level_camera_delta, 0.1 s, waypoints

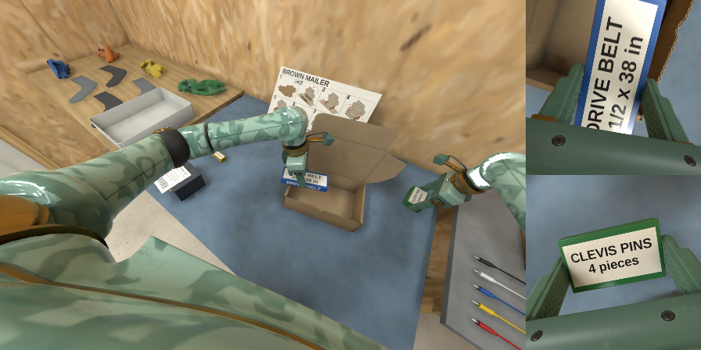R 527 524 289, -18 97 18, 69 -1 72, 84. L 134 463 336, 33 94 -9, -25 -1 -97, 54. Base. Camera 599, 0 80 59, 100 0 0

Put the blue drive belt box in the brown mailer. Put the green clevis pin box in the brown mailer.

R500500500500499500490 L542520495501513500490 B500500500
